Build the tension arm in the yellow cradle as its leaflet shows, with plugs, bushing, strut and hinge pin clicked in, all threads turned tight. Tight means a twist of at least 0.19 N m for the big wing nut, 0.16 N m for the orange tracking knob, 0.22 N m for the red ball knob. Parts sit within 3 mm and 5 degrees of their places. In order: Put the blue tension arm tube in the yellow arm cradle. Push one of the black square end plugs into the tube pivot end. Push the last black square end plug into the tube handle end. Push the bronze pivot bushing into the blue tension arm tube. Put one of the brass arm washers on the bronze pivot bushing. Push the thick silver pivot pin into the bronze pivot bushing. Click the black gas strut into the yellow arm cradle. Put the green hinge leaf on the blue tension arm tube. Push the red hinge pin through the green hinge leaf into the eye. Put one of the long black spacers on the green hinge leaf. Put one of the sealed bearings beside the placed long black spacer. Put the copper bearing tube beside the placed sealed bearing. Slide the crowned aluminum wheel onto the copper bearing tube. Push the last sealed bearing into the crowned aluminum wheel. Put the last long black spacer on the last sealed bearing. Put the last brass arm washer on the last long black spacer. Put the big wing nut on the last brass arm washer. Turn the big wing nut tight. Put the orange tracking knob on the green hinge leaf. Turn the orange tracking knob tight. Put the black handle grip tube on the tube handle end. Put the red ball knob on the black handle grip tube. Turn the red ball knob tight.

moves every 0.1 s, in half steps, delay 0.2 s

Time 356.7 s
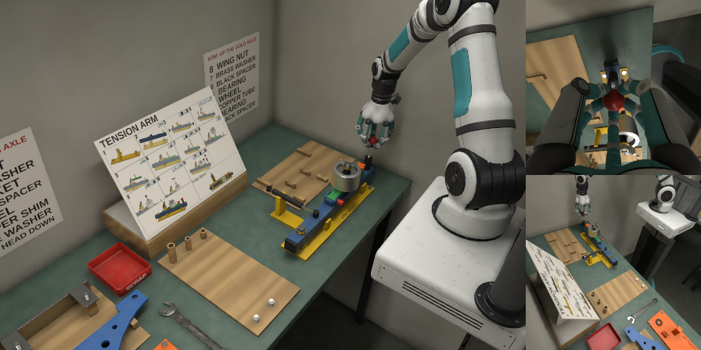C538 R593693549500600499478499402027t500478646i522493646m513517646r488517647l480493646e602560476

hold
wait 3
R500496494
R499496493
hold
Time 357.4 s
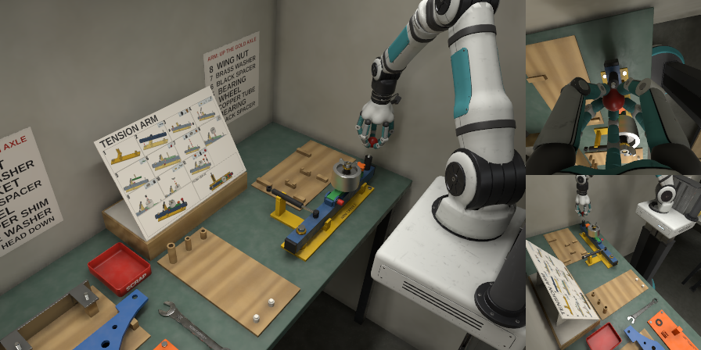C538 R593693549500600500478500402027t500478646i522493646m513517646r488517647l480493646e602560476

R501498498
hold
R501500498
R501510498
R501522498
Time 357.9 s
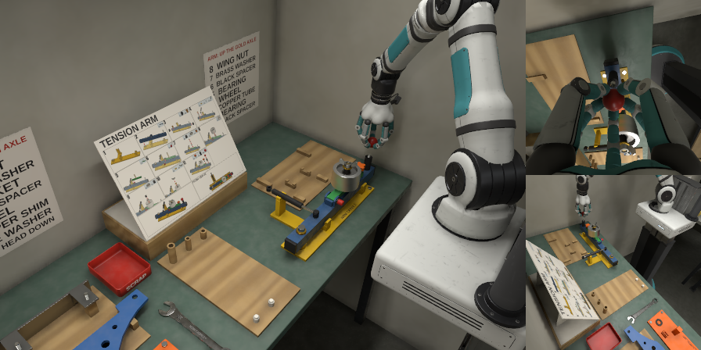C538 R592692549500600500478500402027t500478646i522493646m513517646r488517647l480493646e602559475

R499528497
R499528497
R501520498
R501514498
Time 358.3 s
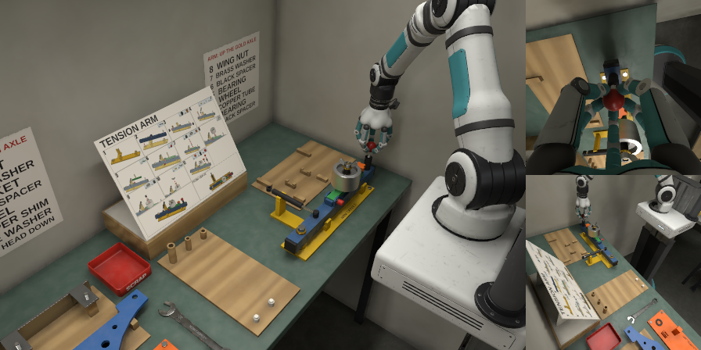C538 R592698549500600500478500402027t500478646i522493646m513517646r488517647l480493646e602562478

R501510498
R501508498500504500500
R501504498500522500500
R501500498500546500500
